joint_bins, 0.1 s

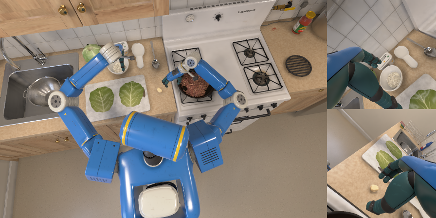R joints 47 60 -30 106 105 -84 -43, 497 -165 1045, 0 0 -100, -4 100 0, 59, tips 15 10 124, 21 84 125, 4 84 125. L joints 84 52 -48 101 66 -97 60, 603 103 1204, 0 0 -100, -100 0 0, 96, tips 15 12 123, 21 -106 124, 4 -106 125. Torso joints 629. Base. Camera -37 -38 2054, 35 -4 -93, -15 -99 -1

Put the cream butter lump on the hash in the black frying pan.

132 121 124 121 129 122 116 159 128 128 128 128 128 128 128 128 128 128 128 128 128 128 128 128 255 128 128 128 128 128 128 128 128 128 128 128 128 128
